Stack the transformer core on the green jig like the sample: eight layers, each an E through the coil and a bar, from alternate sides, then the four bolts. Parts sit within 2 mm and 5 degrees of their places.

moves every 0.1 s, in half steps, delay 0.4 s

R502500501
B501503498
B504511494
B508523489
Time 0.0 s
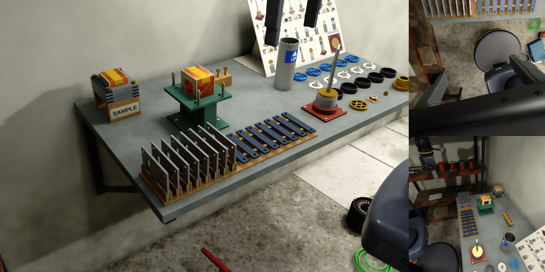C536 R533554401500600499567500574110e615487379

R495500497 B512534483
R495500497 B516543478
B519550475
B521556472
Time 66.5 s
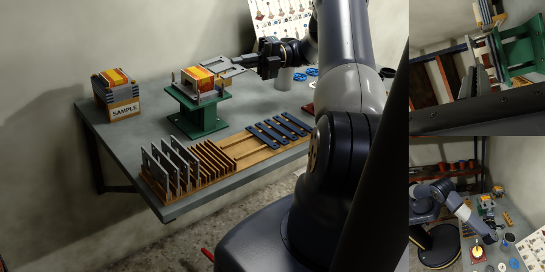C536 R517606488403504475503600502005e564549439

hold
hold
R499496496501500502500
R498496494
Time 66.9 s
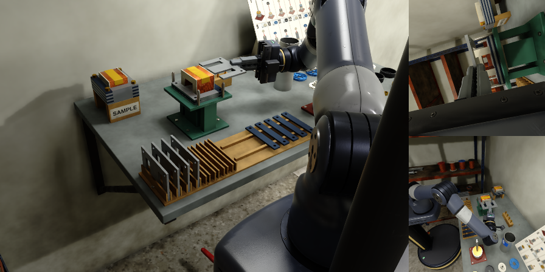C536 R517607488403500475500600499005e564551440

hold
hold
R496500495
R491508492499500502500
R491530492
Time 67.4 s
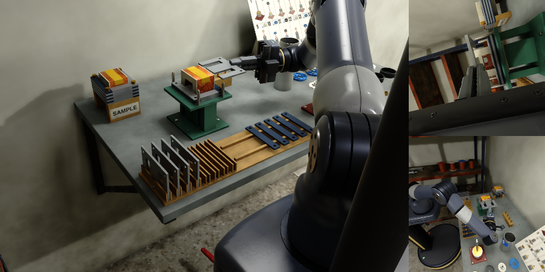C536 R516607488403499475499600500005e564551440

R494546495
R492532494
R485510490
R478498483
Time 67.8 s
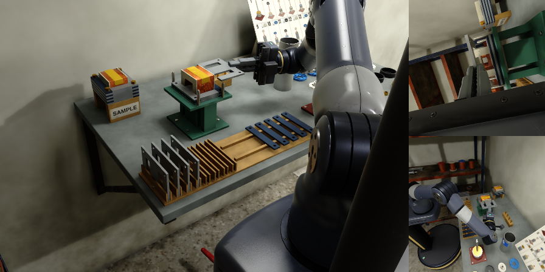C536 R515609487403499475499600499005e563551440

R476496482
R478498483
R484498488
hold
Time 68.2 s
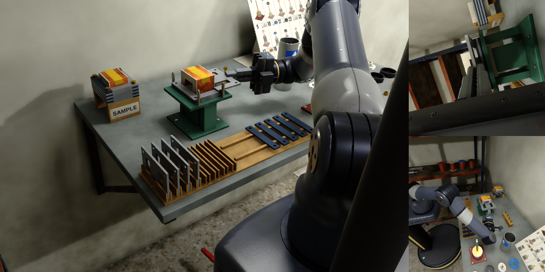C536 R513615486403499475499600499005e562555441

R497498497
hold
hold
R499498498500500500510
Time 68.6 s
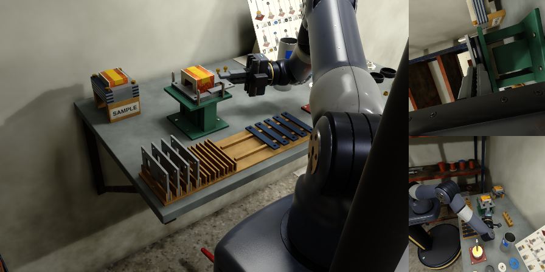C536 R509615483403499475499600499005e560553441

R499498498500500500508
hold
hold
R504500499
R517500508
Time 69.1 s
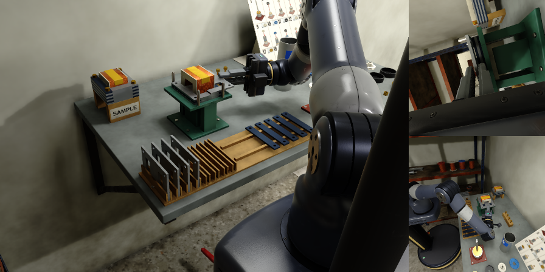C536 R509615483403499475499600499013e559552441

R525496516
R516488518502502499500
R498482513
R481486499
R471494486
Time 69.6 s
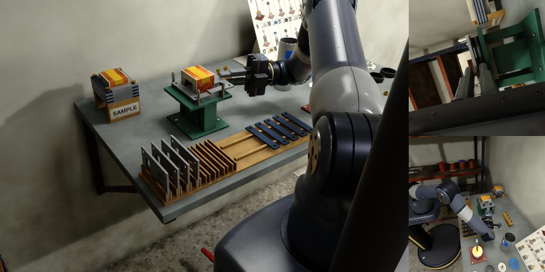C536 R510615484403499475499600499013e560553441

R469498478
R468498476
R476498482
R486498487
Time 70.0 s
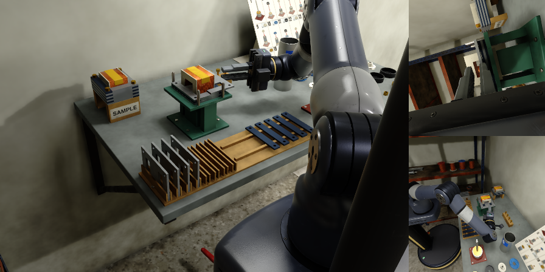C536 R510613486403499476499600500013e560553441

R491498492
hold
hold
R518490497503498495500
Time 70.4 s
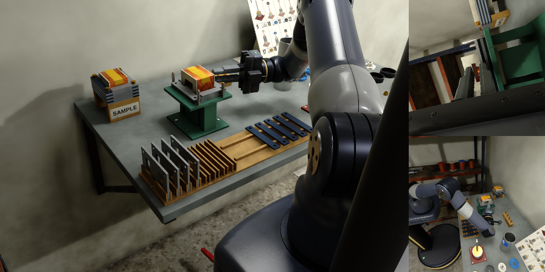C536 R504613483403499476499600500013e557549440

R537480498505498490500
R541474498513500482500
R534476494517500474517
R527482484518498470500
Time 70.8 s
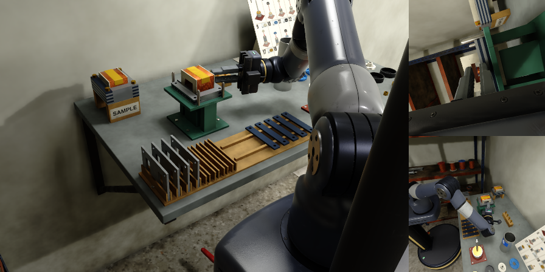C536 R504613482403500476500600500013e556549440

R522488475518498470500
R520494463518496470500
R520500453518494468500
R521502450518494468500
